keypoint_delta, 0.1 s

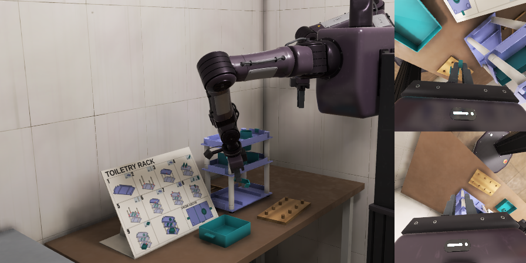R 426 286 1881, 0 100 0, -1 0 -100, 22. L 136 505 1592, 18 90 41, -13 -39 91, 9. Base. Camera 685, -1 20 98, 100 3 0

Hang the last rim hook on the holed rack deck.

R500500500500499500500499500 L516455499461497509449494525 B500500500
